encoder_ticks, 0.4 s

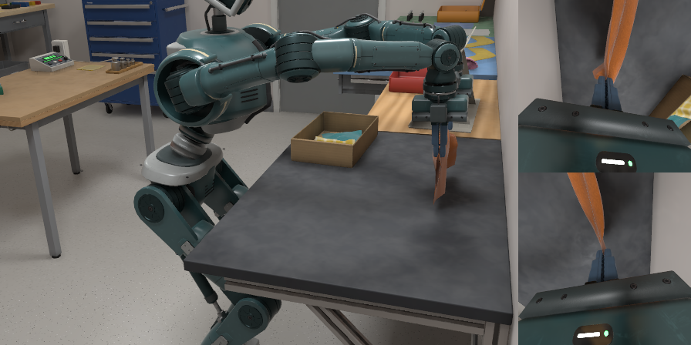R joints 110 16 -116 56 -65 82 124, 609 -143 917, 7 0 -100, 100 1 7, 2. L joints 103 5 -101 45 104 -89 -51, 610 58 917, 6 0 -100, -100 1 -6, 2. Torso joints 267. Base. Camera 690 -1390 1358, -35 86 -37, 93 36 -4
3303,2229,729,2681,1310,2983,3460,2,3218,2102,901,2563,3228,1032,1467,2,267,0,0,2048

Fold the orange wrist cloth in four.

3319,2292,688,2735,1269,2880,3446,4,3217,2034,870,2527,3196,1117,1498,5,268,0,0,2048
